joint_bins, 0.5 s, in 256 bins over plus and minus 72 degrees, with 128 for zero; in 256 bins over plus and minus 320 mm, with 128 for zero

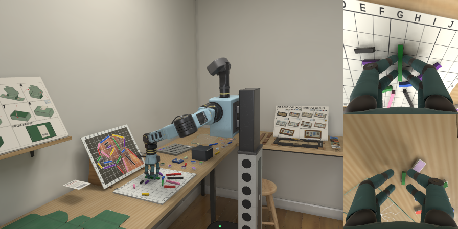R joints 63 97 -92 60 -72 67 -15, 259 -720 35, 0 0 -100, -90 44 0, 25, tips 19 -21 131, 19 21 131, -19 20 131, -19 -20 131. L joints 101 94 -123 118 -101 71 -56, 346 410 23, 0 0 -100, 15 -99 0, 7, tips 18 10 131, 19 -12 131, -19 -13 131, -19 10 131. Torso joints 655. Base. Camera -447 1567 585, 48 -86 -15, -87 -48 -4

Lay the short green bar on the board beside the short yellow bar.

128 128 128 128 128 128 128 58 128 128 128 128 128 128 128 128 128 128 128 128 131 124 134 130 132 136 127 58 128 132 128 128 125 128 128 125 128 128 132 128 128 128 128 128
